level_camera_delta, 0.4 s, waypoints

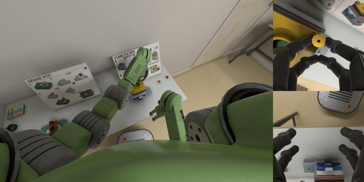R 153 677 166, 0 100 0, -91 0 -41, 79, tips 18 -48 147, 18 47 146, -18 48 147, -18 -48 147. L 42 698 463, 0 100 0, 64 0 77, 18, tips 18 17 147, 18 -17 147, -18 -6 143, -18 6 143. Base. Camera 856, 0 89 45, 100 0 0

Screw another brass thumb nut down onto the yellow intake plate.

R500500500500500500501t500500500i500500500m500500500r500500500 L501501505500474500502t500501500i500499500m500499500r500501500 B500500500
